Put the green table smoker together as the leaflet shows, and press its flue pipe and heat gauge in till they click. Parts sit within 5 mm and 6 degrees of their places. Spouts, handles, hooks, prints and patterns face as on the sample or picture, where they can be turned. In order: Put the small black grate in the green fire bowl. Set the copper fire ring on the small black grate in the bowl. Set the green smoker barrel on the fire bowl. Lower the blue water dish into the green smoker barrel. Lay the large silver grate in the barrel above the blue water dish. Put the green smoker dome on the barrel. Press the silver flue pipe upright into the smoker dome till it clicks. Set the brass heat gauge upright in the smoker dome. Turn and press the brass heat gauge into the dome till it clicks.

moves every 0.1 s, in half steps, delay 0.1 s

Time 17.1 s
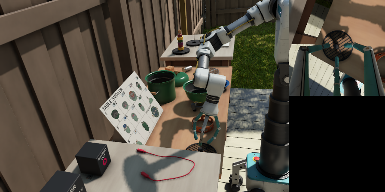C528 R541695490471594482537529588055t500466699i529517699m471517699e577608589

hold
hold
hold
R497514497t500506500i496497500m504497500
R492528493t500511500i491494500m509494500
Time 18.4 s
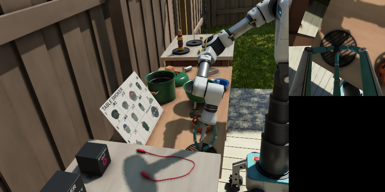C528 R538705487471594481537529588018t500483698i513508697m487507697e579613584

Rt500494502i507504503m492504503
R501500498t500498501i503502501m497502501
Rt500503500i497498500m503498500
Rt500507499i494497499m509495499
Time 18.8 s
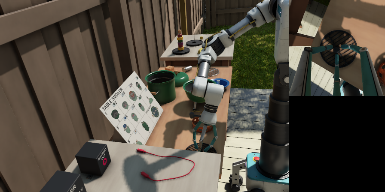C528 R538706487471594481537529588033t500477700i520511700m480511700e579613584

Rt500507499i494497499m505497499
Rt500505500i495497500m505498500
Rt500499500i496497500m500501500
Rt500505498i495497498m506496498
Rt500514495i485491493m516490493
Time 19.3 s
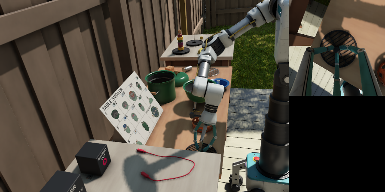C528 R538706487471594481537529588019t500483699i513508699m486508699e579613584

Rt500517494i482489491m520488491
R501494498i482490492
R503472499m518489493
R503446503t500515495
R506420519500504500500t500517494i480487491m521487491
R511408540501508498500t500518494i478484490m525485489
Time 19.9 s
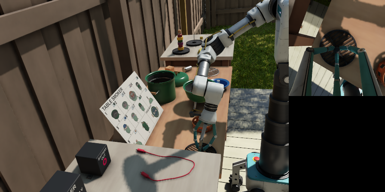C528 R538703487471594481537529588017t500485698i512509699m486508699e579611585

R516406569501514498500t500520493i476483488m527483487
R522414595501520496500
R526426613501522496500
R527432622501524496500
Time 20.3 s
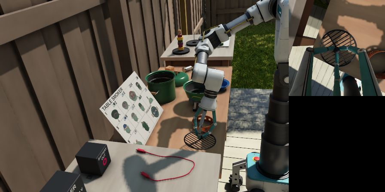C528 R540689497471594483543528586017t500485698i512508699m487508699e577605595

R528440626501524496500e520460611
R528442626502526494500
R528446626502526494500
R527446628502524494500
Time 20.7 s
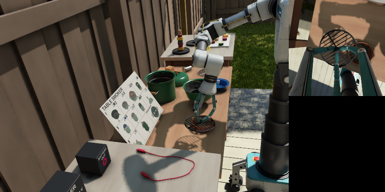C528 R544680517471595487554527579017t500485698i512508699m487508699e580599613

R529450629502524494500
R527450628501524496500
R529456629502526494500
R528462631502526494500
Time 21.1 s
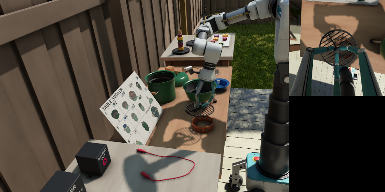C528 R548672538472596491565526571017t500485698i512508699m487508699e587594630

R528470633502526494500
R529478635503524497500i476482488m527484487e589466597
R531486636504524495500e595468592
R531490636502524494500e602472584
